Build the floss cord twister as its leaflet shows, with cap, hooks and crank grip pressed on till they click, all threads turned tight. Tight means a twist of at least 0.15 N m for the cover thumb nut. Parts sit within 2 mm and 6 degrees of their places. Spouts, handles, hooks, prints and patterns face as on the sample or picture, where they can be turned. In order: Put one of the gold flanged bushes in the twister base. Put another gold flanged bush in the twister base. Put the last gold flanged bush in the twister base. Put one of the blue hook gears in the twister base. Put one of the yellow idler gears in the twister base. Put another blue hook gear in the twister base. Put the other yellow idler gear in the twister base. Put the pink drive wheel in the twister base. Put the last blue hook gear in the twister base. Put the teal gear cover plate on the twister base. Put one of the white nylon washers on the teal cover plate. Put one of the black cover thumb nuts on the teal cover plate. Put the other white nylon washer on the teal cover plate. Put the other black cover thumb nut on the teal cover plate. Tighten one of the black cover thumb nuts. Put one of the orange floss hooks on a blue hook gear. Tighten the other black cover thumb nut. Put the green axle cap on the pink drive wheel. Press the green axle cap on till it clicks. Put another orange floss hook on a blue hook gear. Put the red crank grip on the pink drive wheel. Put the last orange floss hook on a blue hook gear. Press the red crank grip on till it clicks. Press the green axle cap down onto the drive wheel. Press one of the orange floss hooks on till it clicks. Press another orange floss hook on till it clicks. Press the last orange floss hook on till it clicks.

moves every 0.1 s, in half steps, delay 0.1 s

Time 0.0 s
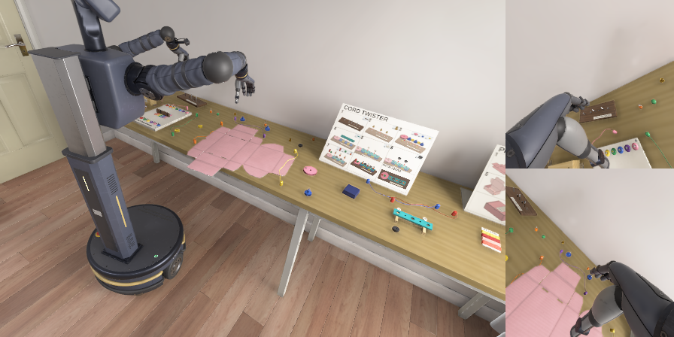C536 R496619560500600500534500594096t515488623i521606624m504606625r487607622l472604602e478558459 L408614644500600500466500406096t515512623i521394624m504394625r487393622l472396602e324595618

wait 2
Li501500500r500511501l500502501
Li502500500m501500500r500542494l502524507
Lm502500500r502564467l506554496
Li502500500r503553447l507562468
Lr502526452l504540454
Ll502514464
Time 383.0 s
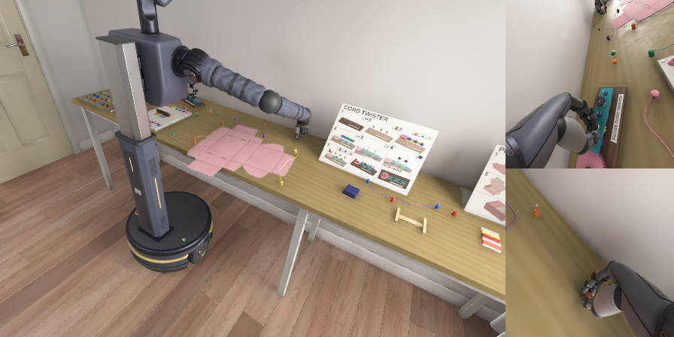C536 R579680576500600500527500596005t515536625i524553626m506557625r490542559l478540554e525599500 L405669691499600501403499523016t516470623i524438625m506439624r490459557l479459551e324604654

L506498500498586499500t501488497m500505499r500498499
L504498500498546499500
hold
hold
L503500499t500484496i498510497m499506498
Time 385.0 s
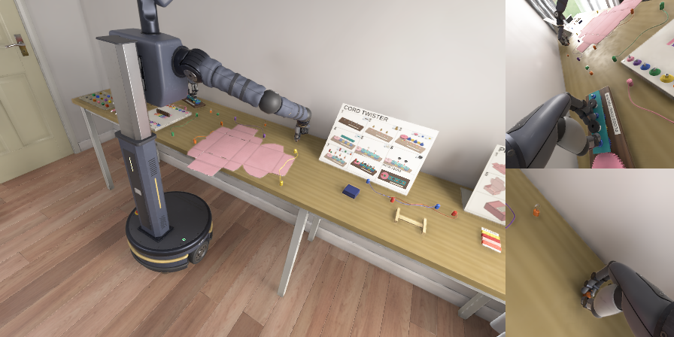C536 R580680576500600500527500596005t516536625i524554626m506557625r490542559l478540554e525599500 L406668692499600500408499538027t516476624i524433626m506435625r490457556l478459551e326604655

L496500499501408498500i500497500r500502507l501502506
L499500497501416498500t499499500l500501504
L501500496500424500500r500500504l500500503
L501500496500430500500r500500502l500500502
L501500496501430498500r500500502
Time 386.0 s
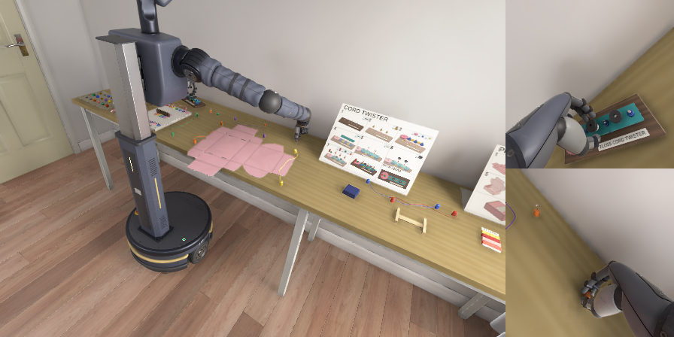C536 R579680576500600500527500596005t516536625i524554626m506557625r490542559l478540554e525599501 L406668690500600499452499412030t515476624i524430626m506431625r490459566l478460559e316606649

Rt500507498 L504498500502386501500l501501501
L504500501501386503500
L503502503499384502500e606548507
L500504504499392502500
L499502502499432502500
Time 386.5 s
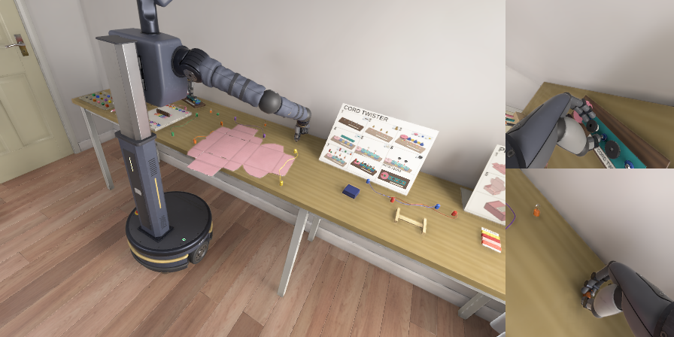C536 R579680576500600500527500596005t515536624i524553626m506557625r490542559l478540554e525599500 L407668691501600500550500414030t514476624i524430626m506431625r490459566l479461560e340620651

L500502500499474502500
Lt502500500
hold
Li500505500m500504500
L500502500i500506500
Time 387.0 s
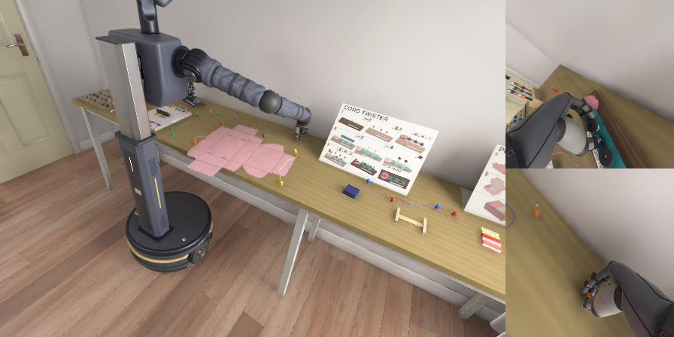C536 R579680576500600500527500596005t515536624i524553626m506557625r490542559l478540554e525599500 L407668691500600500560500420030t514477624i524431626m506431625r490459566l479461560e343621651

L497502501i500506499m500504500
Li500502500m501500500
L500502500500508500500t501495499i500502499m500501499l500500499
L501506498500546500500t502488498i499504499m500504499r500500497l500500498
L500510496500588500500t502483496i499508497m500507497l501500497e419470500
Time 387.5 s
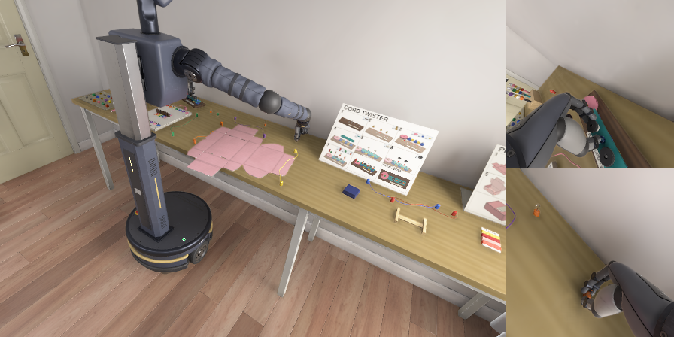C536 R580680576500600500527500596005t515536624i524553626m506557625r490542559l478540554e525599500 L407668691500600500548499413025t515475624i524436625m506434625r490459565l479461559e340620651

L495510496500610500500t502483496r500500497e399456497
L498506495500614500500i499508498m500507498r500500497l501499497e400450493
L497504497500614500500t501489497r500500497
L497504497498614499500l500500498
L494504498498600499500r500500497l500500498e451446499
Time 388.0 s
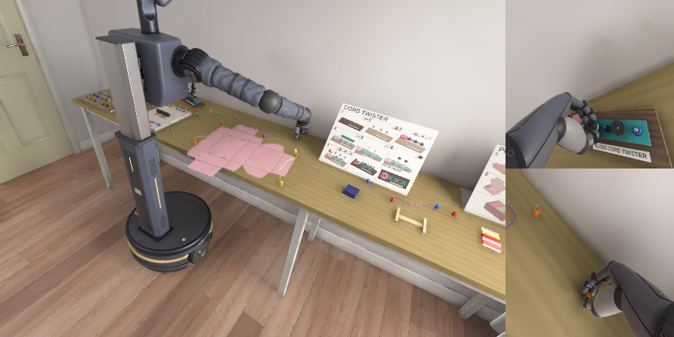C536 R579680576500600500527500596005t515536624i524554626m506557625r490542559l478540554e525599501 L406669691499600500451499413016t516469623i524438625m506436624r490459561l479461555e317607649

L494504498498584499500l500500498
L496506500498574499500
L496506500500570500500t500490497r499499498l500499498
L495504502500568500500
L495506502500568500500
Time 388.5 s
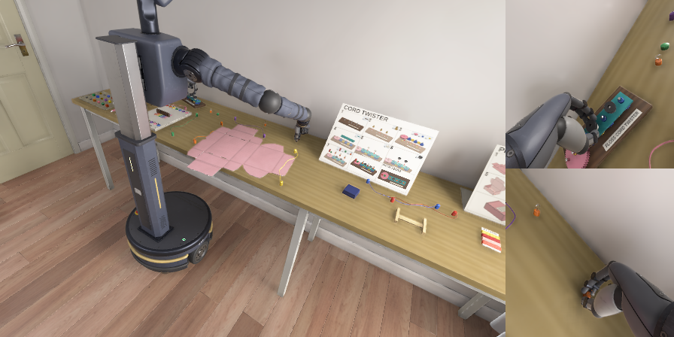C536 R580680576500600500527500596005t515536624i524554626m506557625r490542559l478540554e525599500 L406669691499600500407499464016t516468623i524438625m506437624r490459557l479460552e314599651

L495506502497570501500r500499499l500499499
L496504505499576502500
L498504506500582500500e553534513
L499504504498592499500r500499499
L502504501497604501500
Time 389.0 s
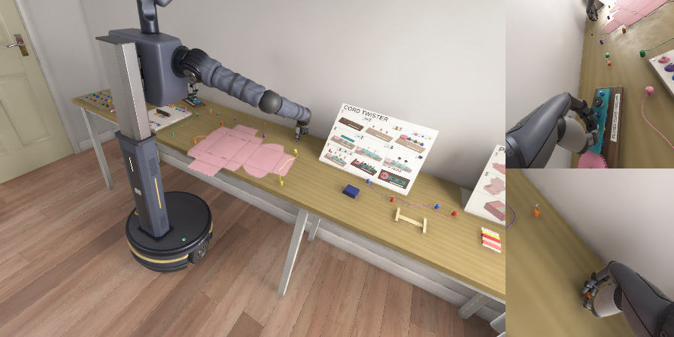C536 R579680576500600500527500596005t515536624i524554626m506557625r490542559l478540554e525599500 L405669691500600501406500535016t516469623i524438625m506437624r490458556l478459551e325604654

L504504500498580499500
L504502500498538499500
hold
Lt499487496m500503498l500499500
Lt499488497i499505498m500503499
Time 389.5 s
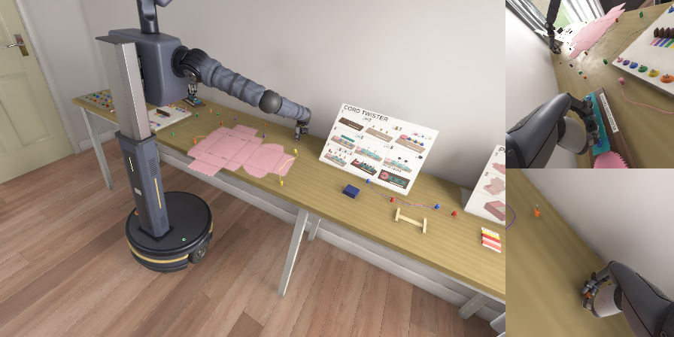C536 R579680576500600500527500596005t515536624i524553626m506557625r490542559l478540554e525599501 L406669691500600500424500566016t516470623i524439625m506438624r490457556l478459551e335605657

L502502501t500495499i499502500m500502500
Lt500501500i500499500m500500501l500501500
L501498503t500502500i500498500m500499500
L501492503500498500500t500503500i500497500m500497500
L499492502500466500500t500503500i500497500m500497500
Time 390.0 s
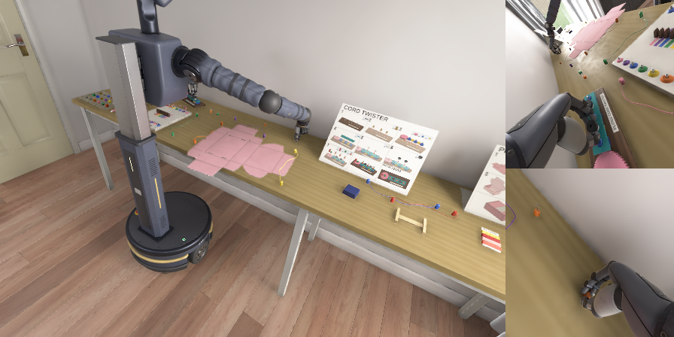C536 R579680576500600500527500596005t515536624i524553626m506557625r490542559l478540554e525599500 L406668692500600500424500565021t516472623i524436625m506436624r490457556l478459551e335605657

L496496500502422501500m500497500
L494500498500402500500t500501500
L497498497500406500500t500499500
L499498497500414500500e444474484
L501500496501422498500
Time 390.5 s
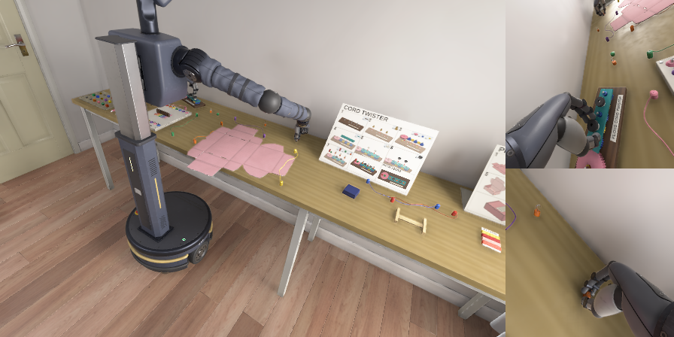C536 R579680576500600500527500596005t515536624i524553626m506557625r490542559l478540554e525599500 L405668691498600500400498495025t516474623i524434625m506433625r490457556l478459551e317602651

L501500496499426497500e471494487
L501500496499428497500r500500501l501500501
L501500498500426500500i500498500m500499500r500501502
L501500498500424500500
L503500499500422500500l500500501
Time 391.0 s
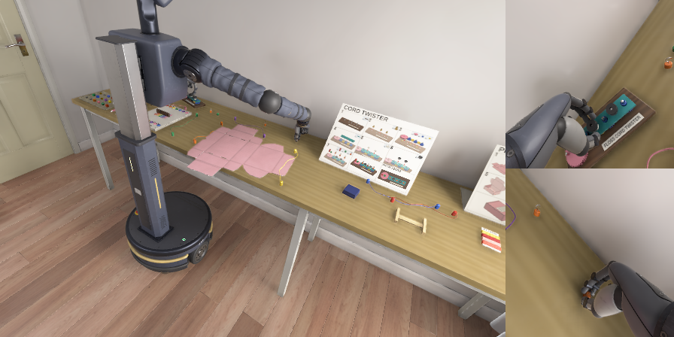C536 R579680576500600500527500596005t515536624i524553626m506557625r490542559l478540554e525599500 L405668691499600499425499434026t516473623i524433625m506432625r490458558l478459552e313603649

L504500501500412500500
L504500501502396501500
L504498500502386501500
L504500500500384500500
L503502503500386500500e604546507
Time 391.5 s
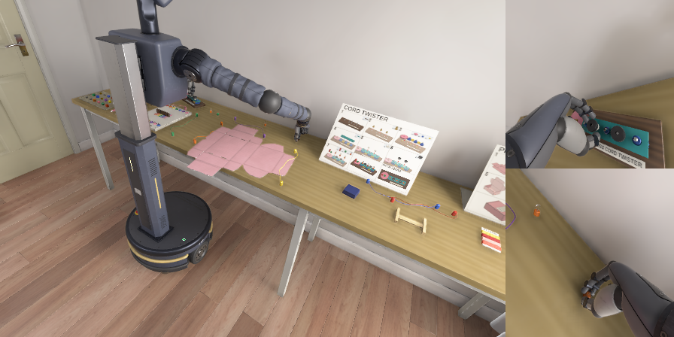C536 R579680576500600500527500596005t515536624i524553626m506557625r490542559l478540554e525599500 L406668691501600500509499400026t516473623i524432625m506432625r490458558l478459553e328617649

L500504504499388502500
L500502504499422502500
L503502499499468502500t500501500r500500502l500500501
Li500499500
L498500499499500502500l500500501
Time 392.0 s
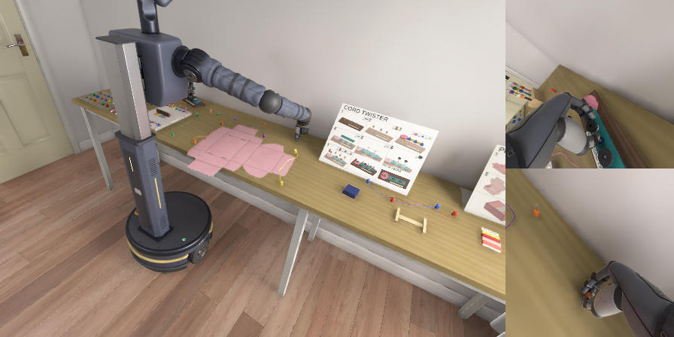C536 R579680576500600500527500596005t515536624i524553626m506557625r490542559l478540554e525599500 L406668691501600500560500420026t516473623i524432625m506432625r490458559l478459553e343622649

Lt500502501r500501501
Lt499501501i500501500m500501500r500502506l501502506
Lt499498501i500504500m500504500
L500502500t499497501m500504501
Lt500497500i500504500
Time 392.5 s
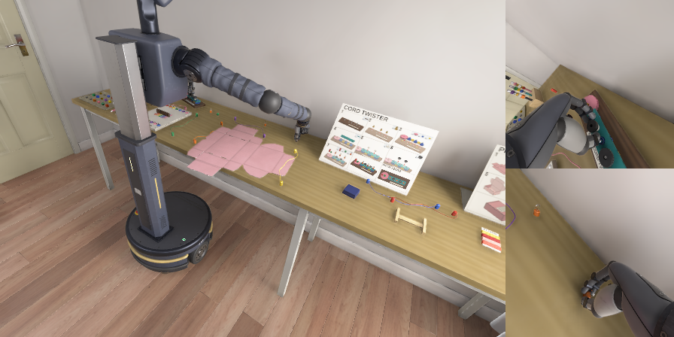C536 R579680576500600500527500596005t515536624i524553626m506557625r490542559l478540554e525599500 L406668691500600500560500420023t515472624i524434625m506434625r490460565l478461559e343622650

Lt500496500i500504500m500499500
L500500500t500497499i500501500m500501499
Lt501492498i499502499m500504498r500499498l501499498
Lt500494498m500504499r500500497
L500500500500502500500l501500497
L501504498500538500500t500493498i500503499m500504499r500500497l500500498
L500508496500582500500t501491497i500504499m500505498r500500497l500500498e422472503
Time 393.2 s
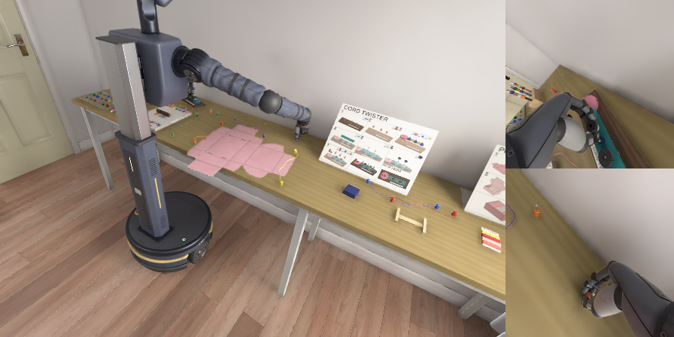C536 R579680576500600500527500596005t515536624i524553626m506557625r490542559l478540554e525599500 L406668691500600500557500418018t515469624i523436625m506435625r490460563l479460557e341622650

L498508495500608500500m500506498l500500498e397456500
L497506497498614499500t501490497i499504499r500500497l501499498e398450494
L496506499498614499500t500489497i499505499m500507498l500499498
L496506499498614499500t500488496m500508497r500499497l500499498
L496504499498602499500l500500498e444442501
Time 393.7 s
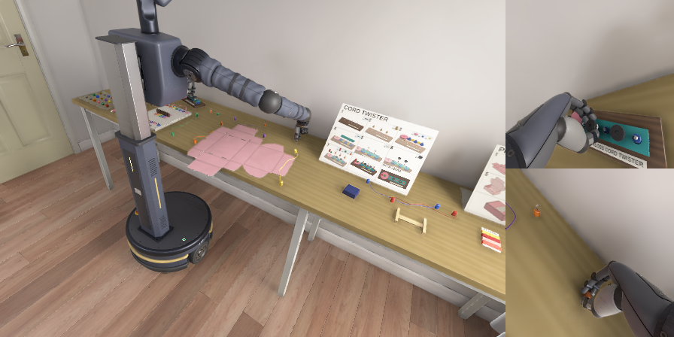C536 R579680576500600500527500596005t515536624i524553626m506557625r490542559l478540554e525599501 L406669691499600500464499407016t516468623i524437625m506435625r490460559l479459554e317609648

L496504500498588499500l500499498
L496506500498578499500
L495504502499572497500i499505498r499499499
L497504503499570497500
L496506505500568500500
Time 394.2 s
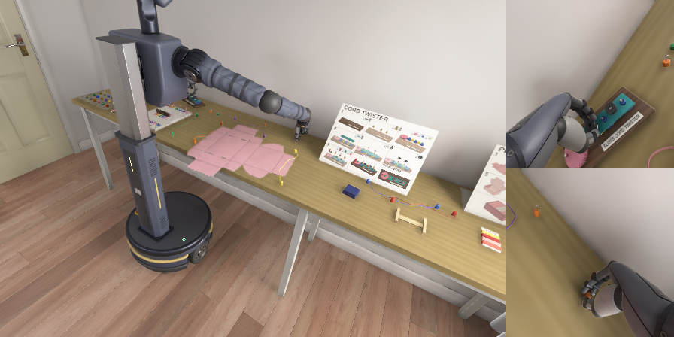C536 R579680576500600500527500596005t515536624i524553626m506557625r490542559l478540554e525599500 L405669691500600500409499458016t516467623i524437624m507435625r490459557l478458552e313600650

L498504506500570500500t499488497r500498499l500500499
L498504506499574502500
L498504506500580500500
L500504504498590499500
L503504503498604499500
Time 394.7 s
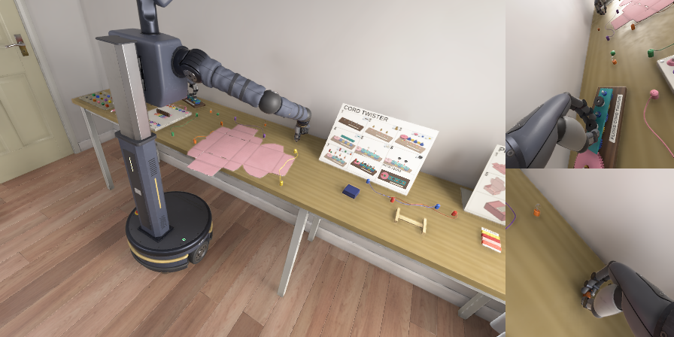C536 R579680576500600500527500596005t515536624i524553626m506557625r490542559l478540554e525599500 L405669691499600501403499524016t517467623i524437624m507436624r490457556l478458551e324604654

L506504502498584499500t497488496
L506502502498540499500
L504502500499510502500
Li499505499m499505499
hold
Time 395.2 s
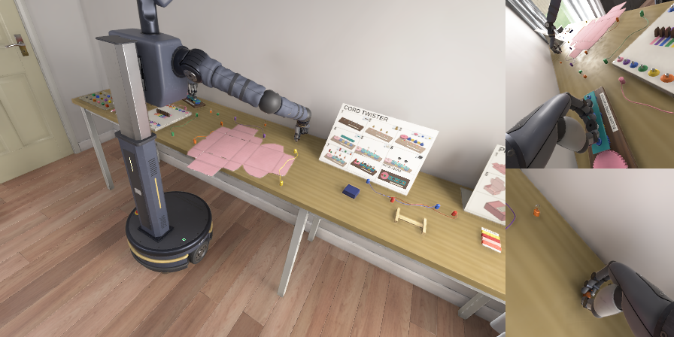C536 R579680576500600500527500596005t515536624i524553626m506557625r490542559l478540554e525599500 L406669692500600500424500565016t515469624i524437624m507437624r490457556l478458551e335605657

L502502501
Lt500494498i500502499m500502499
L504500500t500501500i500500499m501500500
L504498500t500502500i500498500m501498500
L504492501t500502500i500497500m501497500
L499490502500472500500t500502500i500496501m500496500
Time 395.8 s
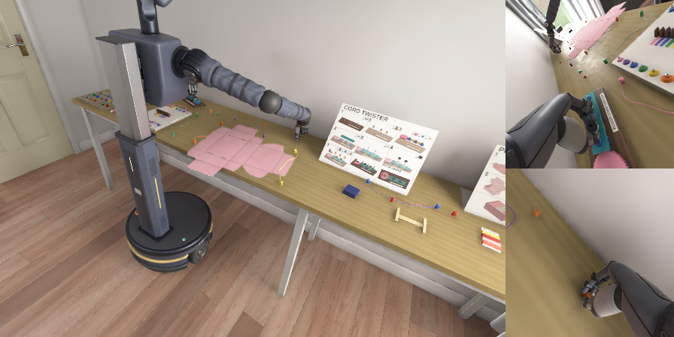C536 R579680576500600500527500596005t515536624i524553626m506557625r490542559l478540554e525599500 L406669692499600500424499565020t516471624i524436624m506436624r490457556l478458551e335605657

L496494500500426500500i500497500
L493498497500404500500t500501500i500499500e409484475
L495498496501406498500t500502500i500499500m500499500r500501502l500501501
L499500497501412498500t500503501i500499501m500498501r500502506l501502505
L501500496501420498500i500498501r500502504l500502504
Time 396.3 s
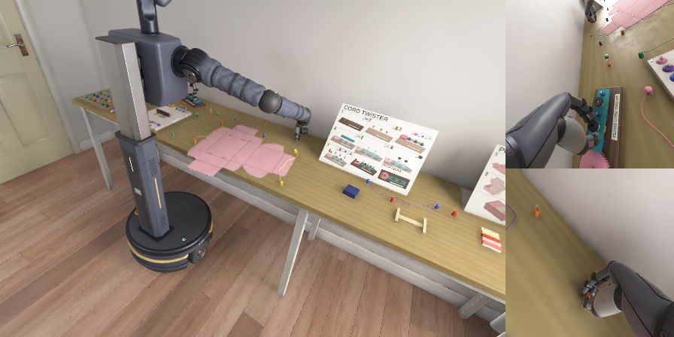C536 R579680576500600500527500596005t515536624i524553626m506557625r490542559l478540554e525599500 L405668692499600500400499504026t515474624i524433624m506432624r490457557l478459551e317601652

L501500496498428499500
L501500496498430499500r500500502l500500502
L503500499500430500500
L501500498500426500500r500500502
L503500499500424500500r500500502l501500502
